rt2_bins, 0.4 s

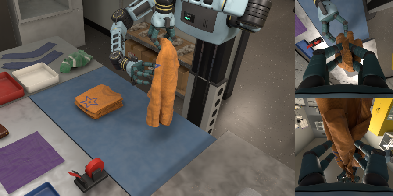R 477 67 370, 0 99 10, -100 0 0, 51, tips 19 -34 131, 19 33 131, -19 33 131, -19 -33 131. L 459 78 510, 0 1 -100, -91 42 1, 0, tips 19 10 128, 19 -6 127, -19 -8 129, -19 9 129. Base. Camera 1217 715 994, -59 -53 -60, -70 71 7

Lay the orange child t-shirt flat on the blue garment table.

0 128 145 129 128 128 128 141 128 128 128 128 128 128 128 128 128 128 127 128 128 128 128 128 128 128 255 128 128 128 128 128 128 128 128 128 128 128 128 128 128 128
